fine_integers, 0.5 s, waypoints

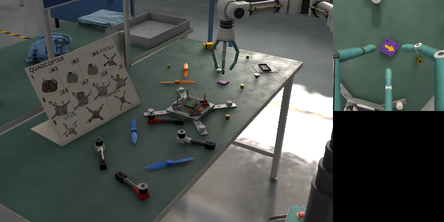R 564 -359 74, 0 0 -100, -96 28 0, 61, tips 0 -37 199, 32 18 199, -32 18 199. Base. Camera 94 1335 817, 36 -80 -49, -91 -41 0
56394,-35907,7420,18773,-25167,-38,6069,0,-3675,19939,3204,1833,19946,-3164,1834,19939,0,0,0

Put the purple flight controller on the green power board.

56332,-36031,979,18667,-25324,-10,6056,0,-3655,19936,3263,1878,19940,-3209,1789,19937,6,0,-2
